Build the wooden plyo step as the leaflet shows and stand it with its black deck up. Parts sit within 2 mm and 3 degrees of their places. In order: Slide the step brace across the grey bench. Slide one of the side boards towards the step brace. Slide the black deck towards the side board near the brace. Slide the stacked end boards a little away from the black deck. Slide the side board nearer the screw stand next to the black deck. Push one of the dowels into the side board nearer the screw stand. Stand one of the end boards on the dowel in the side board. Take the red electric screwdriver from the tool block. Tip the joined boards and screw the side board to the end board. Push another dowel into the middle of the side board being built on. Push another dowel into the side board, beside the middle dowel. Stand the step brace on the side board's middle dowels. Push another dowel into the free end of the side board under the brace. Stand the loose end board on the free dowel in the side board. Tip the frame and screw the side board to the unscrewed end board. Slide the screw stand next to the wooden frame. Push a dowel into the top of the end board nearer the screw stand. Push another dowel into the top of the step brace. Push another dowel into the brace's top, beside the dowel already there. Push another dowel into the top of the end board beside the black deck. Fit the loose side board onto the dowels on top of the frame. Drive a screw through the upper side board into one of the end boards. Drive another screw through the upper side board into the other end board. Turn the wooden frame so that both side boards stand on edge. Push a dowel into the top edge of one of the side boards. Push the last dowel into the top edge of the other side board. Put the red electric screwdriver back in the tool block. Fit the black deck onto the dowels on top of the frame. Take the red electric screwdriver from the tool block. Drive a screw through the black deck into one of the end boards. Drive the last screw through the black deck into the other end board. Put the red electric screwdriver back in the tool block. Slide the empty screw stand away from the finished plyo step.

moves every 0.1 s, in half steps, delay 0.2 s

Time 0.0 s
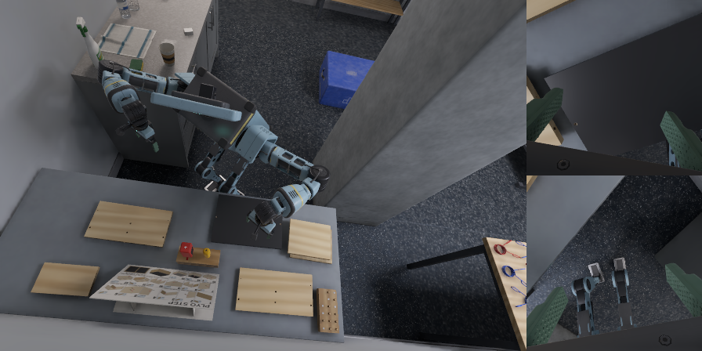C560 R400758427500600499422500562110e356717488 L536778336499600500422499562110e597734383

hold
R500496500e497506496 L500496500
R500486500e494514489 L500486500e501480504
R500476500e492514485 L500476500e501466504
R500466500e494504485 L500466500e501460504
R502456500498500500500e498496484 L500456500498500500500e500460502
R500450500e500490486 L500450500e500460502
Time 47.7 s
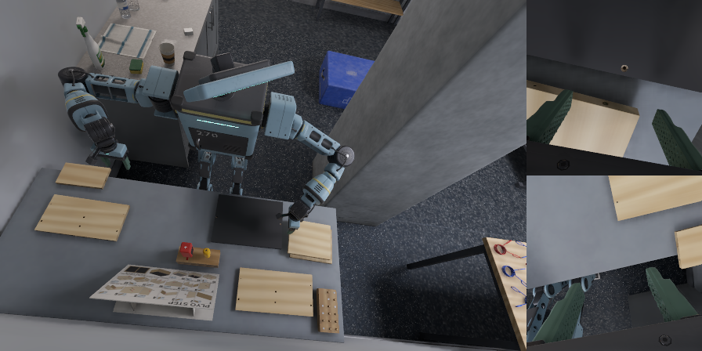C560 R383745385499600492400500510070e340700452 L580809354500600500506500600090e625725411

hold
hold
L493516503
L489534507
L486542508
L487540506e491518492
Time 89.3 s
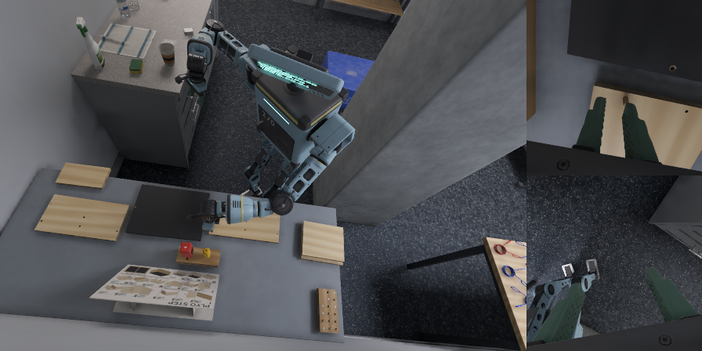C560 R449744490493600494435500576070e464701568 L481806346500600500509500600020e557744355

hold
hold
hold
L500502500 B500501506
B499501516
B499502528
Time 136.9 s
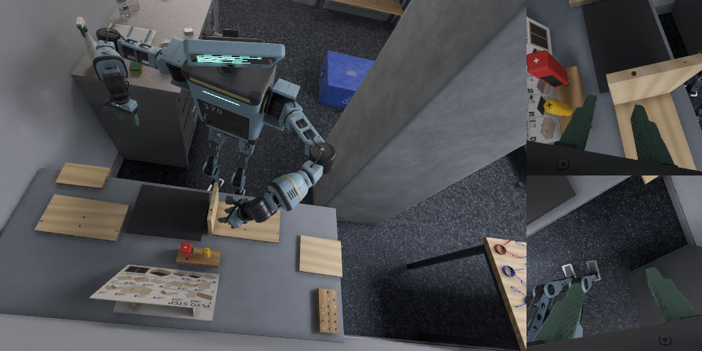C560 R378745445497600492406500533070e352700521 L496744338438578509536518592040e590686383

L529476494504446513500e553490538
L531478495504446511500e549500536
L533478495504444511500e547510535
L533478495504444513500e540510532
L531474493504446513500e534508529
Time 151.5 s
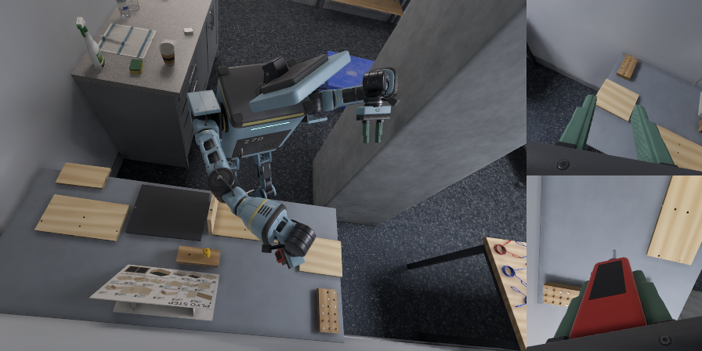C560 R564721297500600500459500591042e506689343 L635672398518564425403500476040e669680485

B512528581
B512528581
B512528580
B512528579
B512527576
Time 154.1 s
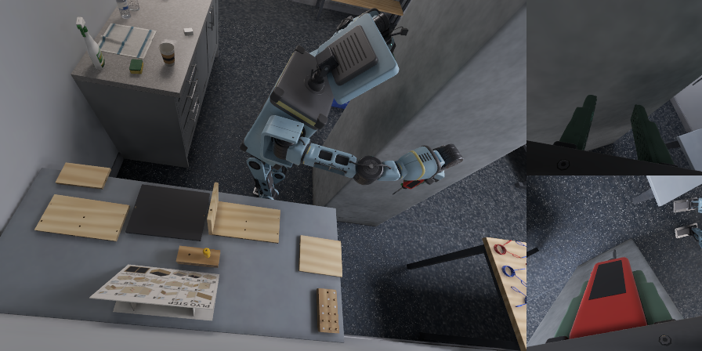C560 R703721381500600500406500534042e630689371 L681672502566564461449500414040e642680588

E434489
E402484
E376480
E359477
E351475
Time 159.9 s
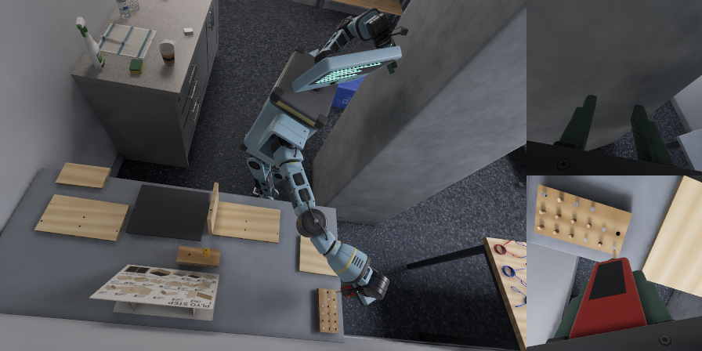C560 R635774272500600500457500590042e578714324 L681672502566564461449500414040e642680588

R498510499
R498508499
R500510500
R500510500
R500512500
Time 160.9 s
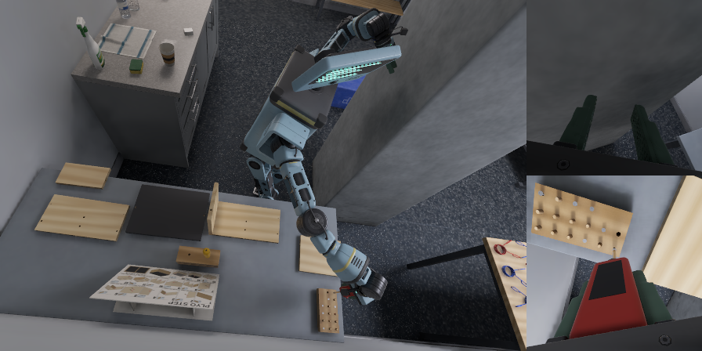C560 R635777272500600500457500590042e579715324 L681672503566564461449500414040e642680588

hold
hold
hold
R498506499
R498498499
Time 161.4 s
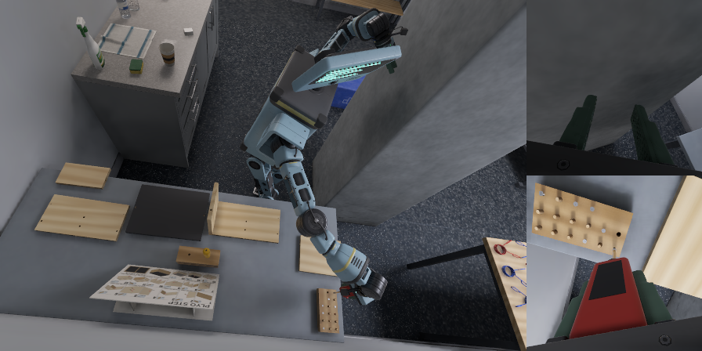C560 R635777272500600500457501590042e578715324 L681672503566564461449500414040e642680588

R500490500
R500482500
R499474502
R499470502
R500466500
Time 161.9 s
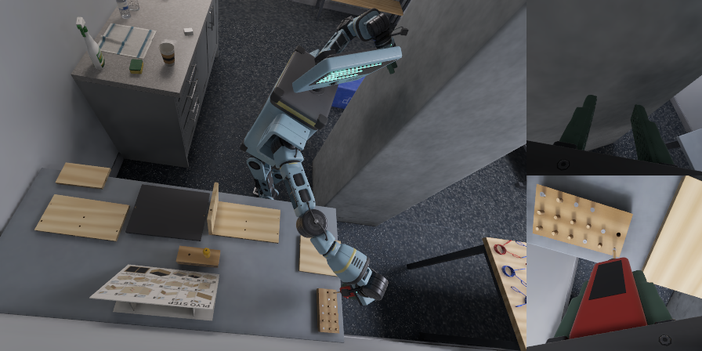C560 R635775272500600500457500590042e578714324 L681672502566564461449500414040e642680588

R501464498
R500462500
R499464502
R501478503
R500494500
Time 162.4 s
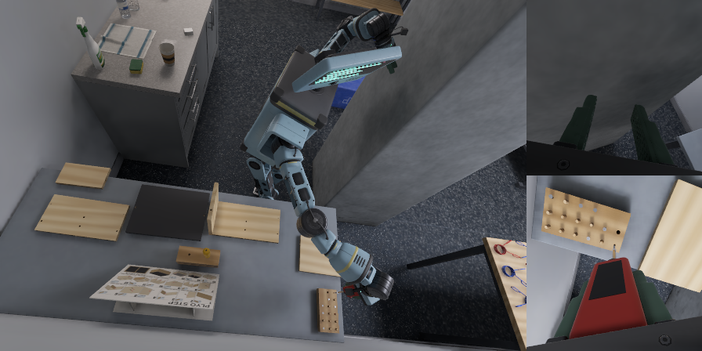C560 R634766272500600500457500590042e577710323 L681672502566564461449500414040e642680588

hold
R500498500
R502494501 L497500503
R500478500 L479500508
R500458500 L458500516
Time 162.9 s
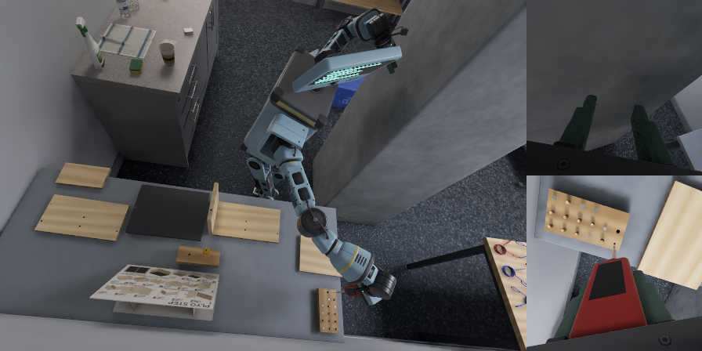C560 R634764272500600500457500590042e577710323 L681672502566564461449500414040e642680588

R499436502 L437500524
R499420502 L427500526
R500412500 L439500523e489510510
R500410500 L458502516e498510505
R502416501 L479502508e501506503
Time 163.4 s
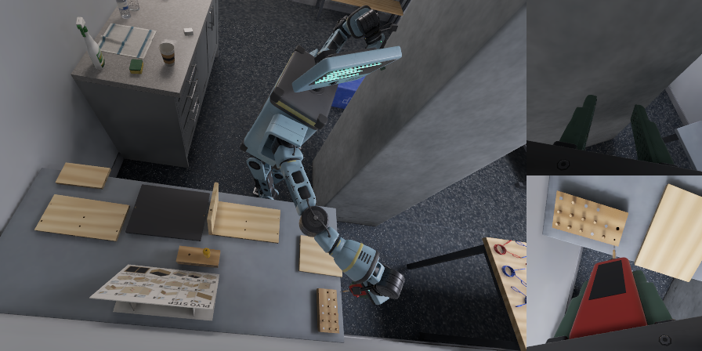C560 R634748272500600500457500590042e578702323 L666672508567564461449500414040e638683591

R503422499
R500436500
R500456500
R500478500
hold
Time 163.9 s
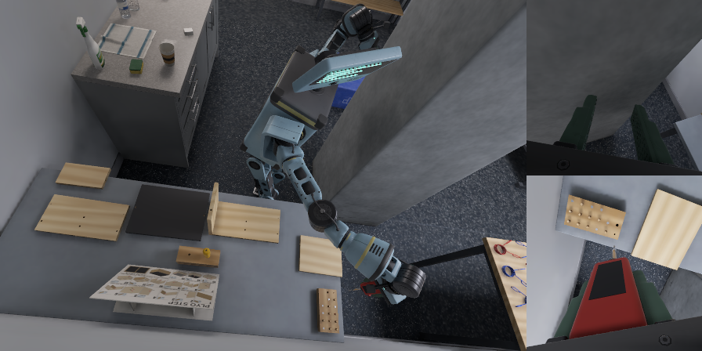C560 R634728272500600500457500590042e583693325 L662672509566564461449500414040e638683591

R500498500
hold
B500500499
B498499492
B494498478
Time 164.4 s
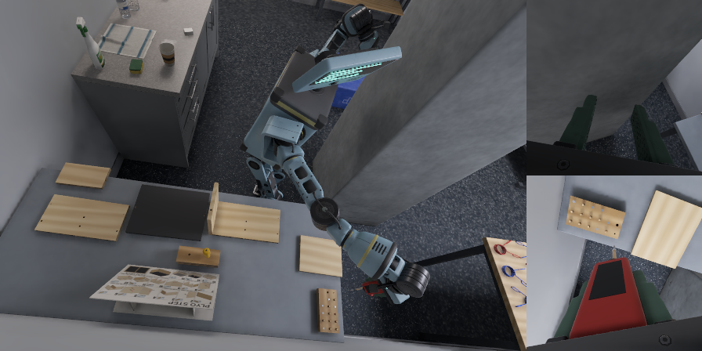C560 R634726272500600500457500590042e583692325 L662672509566564461449500414040e638683591

B490497462
B487497449
B484496440
B482496434
B481496431
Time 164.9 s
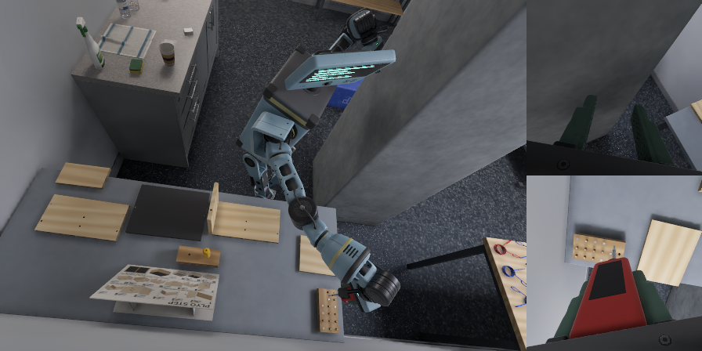C560 R598727265500600500472500596042e556692326 L662672495559564451436500423040e651683580

B482496433
B484496437
B486496446
B489497458
B493498472
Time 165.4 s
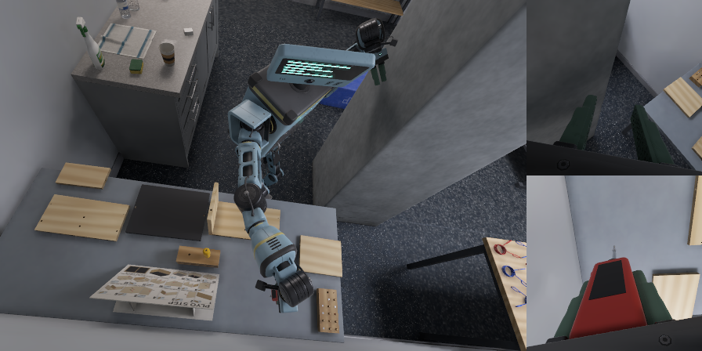C560 R538726266500600500496500600042e512692335 L657672473546564438419500441040e667683558

B497499487
hold
B500500499
B499500497
L498500502 B499500495
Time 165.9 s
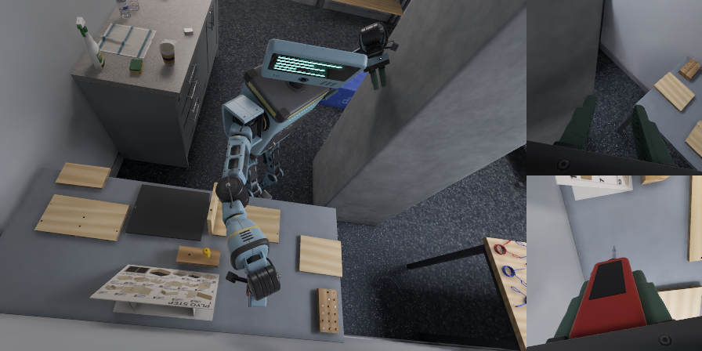C560 R526727268500600500501500600042e504692339 L656672469542564436416500445040e670683553

B498499494
B498499492
B498499491
B497499490
B497499488
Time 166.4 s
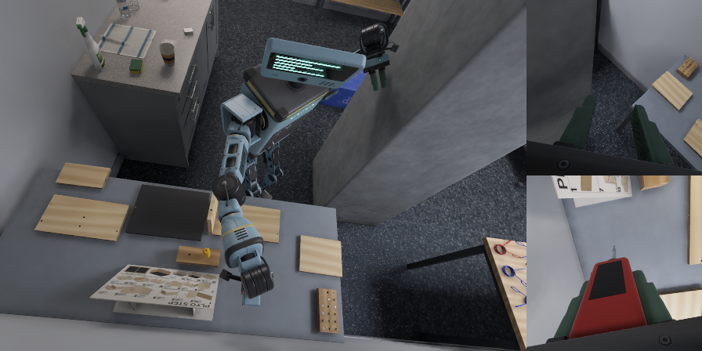C560 R520727269500600500504500600042e499692340 L655672467540564435415500447040e671683551

B497499487
B496499486
B496499486
B496499485
B496499484
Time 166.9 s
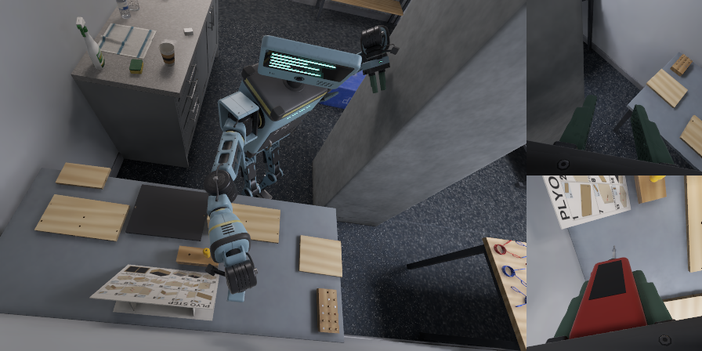C560 R509727272500600500509500600042e493692343 L653672463537564433413500451040e673683547

B496499483
B496499483
B495499483
B495498483
B496498483
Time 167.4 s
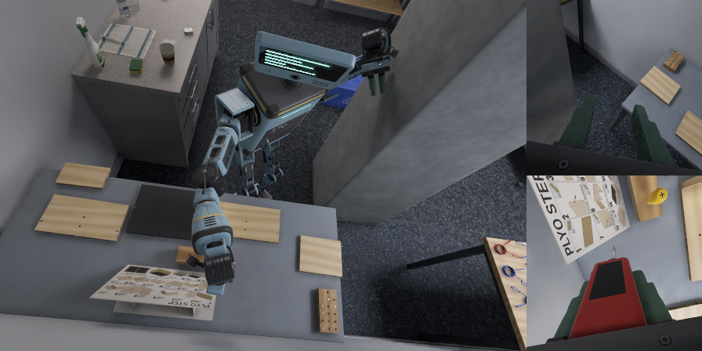C560 R494727277500600500515500599042e481692350 L650672457533564431409500458040e676683539

B496499483
B495499483
B495499484
B496499484
B496499484
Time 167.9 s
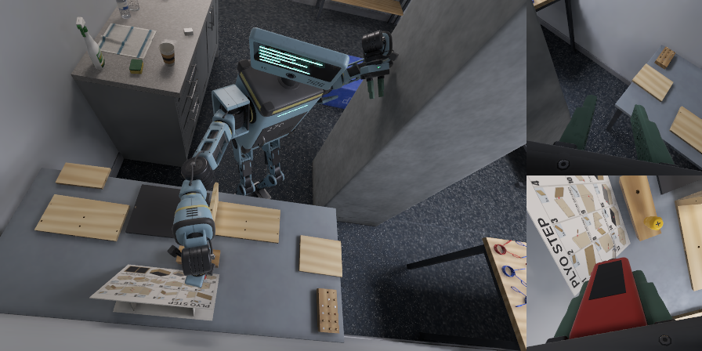C560 R479727282500600500522500598042e471692356 L647672452528564429407500464040e678683532

B496499485
B497499487
B497499488
B497499488
B497499489
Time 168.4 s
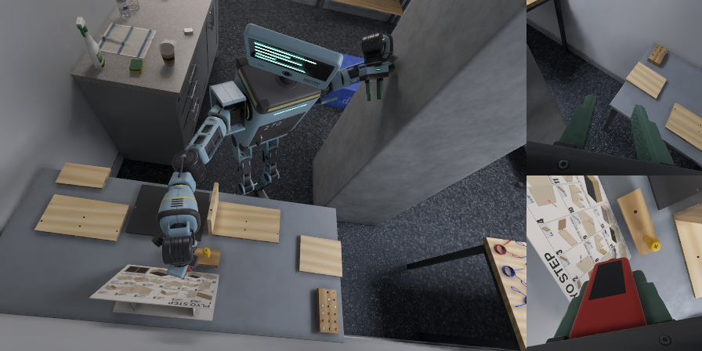C560 R467727288500600500527500596042e464692362 L644672448524564427405500469040e680683526

B498499491
B498499492
B498499493
B499500495
B499500497
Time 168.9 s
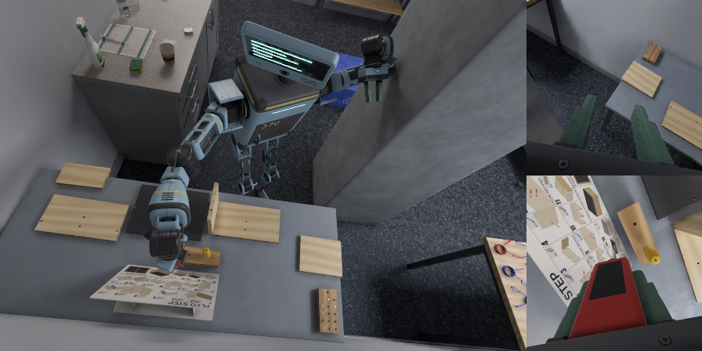C560 R459727292500600500531500595042e458692366 L642672446521564426404500472040e680683522

B499500498
hold
hold
hold
hold
hold
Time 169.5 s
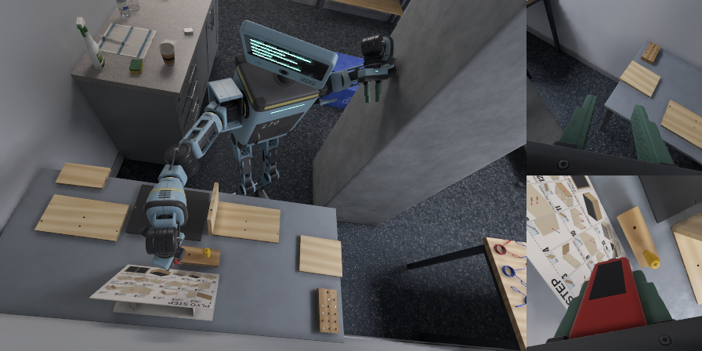C560 R458727292500600500531500595042e458692367 L642672445521564426404500473040e681683522

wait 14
B498498494
B492493481
B485487465
B479482451
B475479440
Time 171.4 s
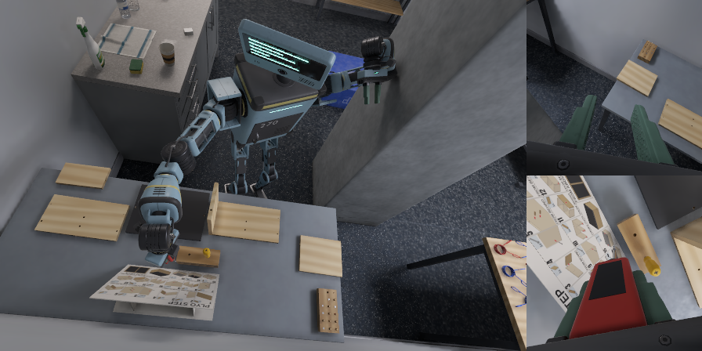C560 R449726297500600500535500594042e453692369 L639672442518564426403500477040e680683519

B472477434
B471477432
B473478436
B476481445
B481485456
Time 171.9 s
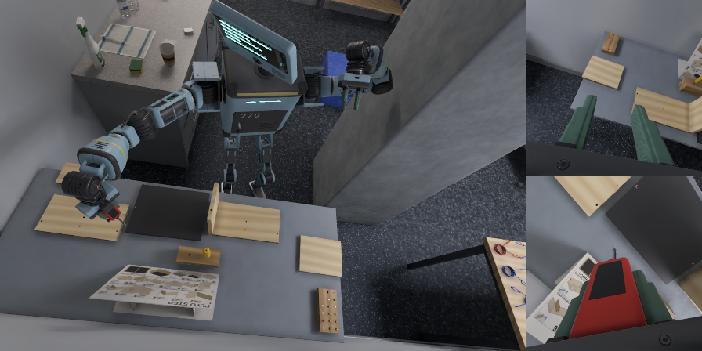C560 R386727338500600500558500581042e408692409 L607672430498564423400500503040e667683490

B488490470
B495495486
B498500494
B497502490
B494502478
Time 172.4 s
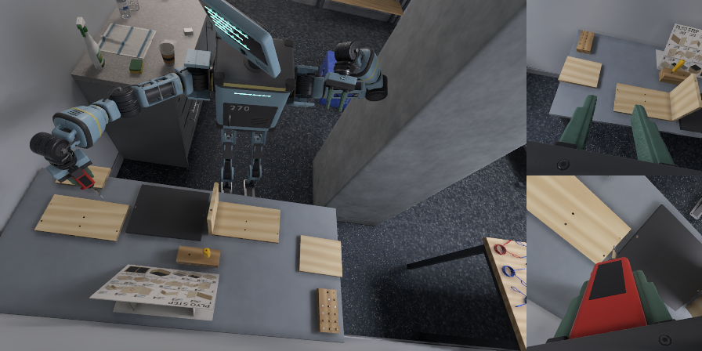C560 R366727358500600500566500575042e395692426 L595672427490564424401500513040e661683481

B491502467
B488503458
B485504450
B483505443
B482506437
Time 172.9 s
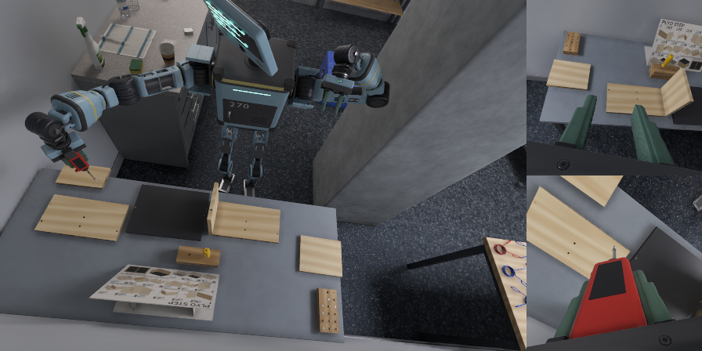C560 R351727385500600500576500566042e389692449 L587672422480564426403500526040e660683468

B481506431
B479507426
B478507424
B478507422
B478508422
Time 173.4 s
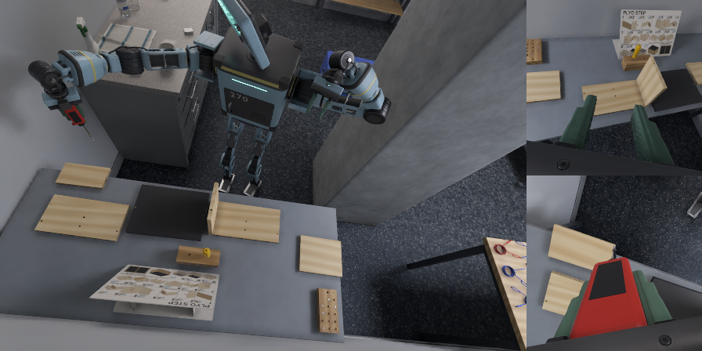C560 R332727444500600500590500543042e386692496 L569672417461564434414500551040e652683441

B478508423
B478507425
B480507428
B481506434
B483505439
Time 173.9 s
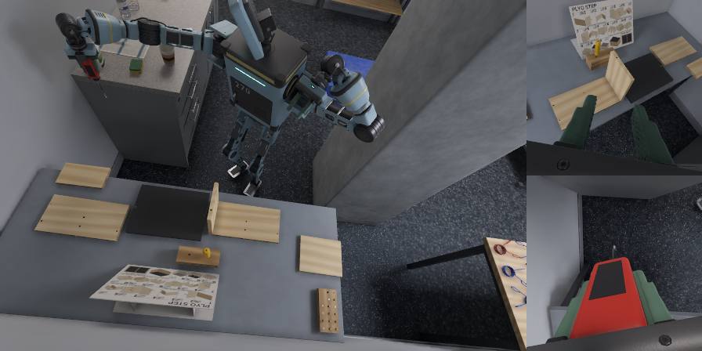C560 R330726512500600500599500515042e396692546 L550672417444564448432500574040e635683416

B485505447
B487504454
B489503462
B492502471
B495502482
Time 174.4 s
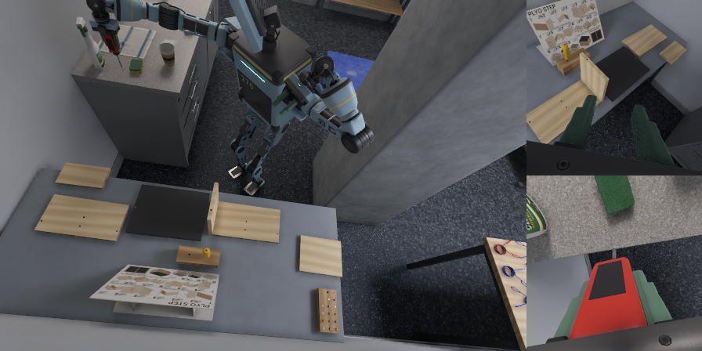C560 R340726557500600500600500495042e412692577 L537672420435564460448500585040e620683403

B498501492
hold
hold
hold
hold
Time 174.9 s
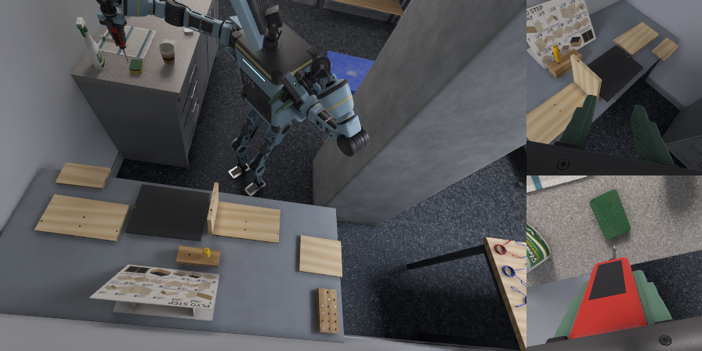C560 R343727564500600500600500492042e415692581 L534672421433564462451500587040e617683401

hold
hold
hold
E504501
E522502
E551505
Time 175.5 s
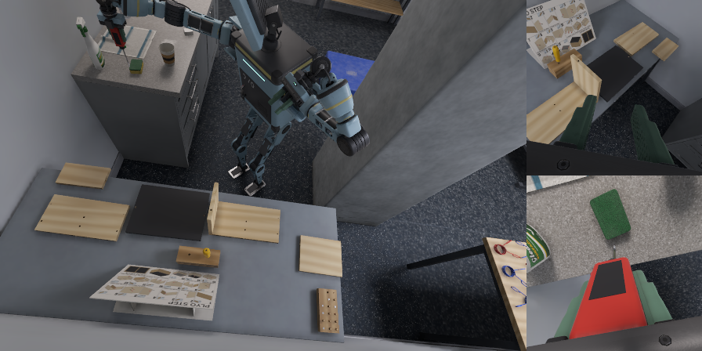C560 R343727564500600500600500492042e415692581 L534672421433564462451500587040e617683401

E584508
E613512
E634514
E644515
E642514
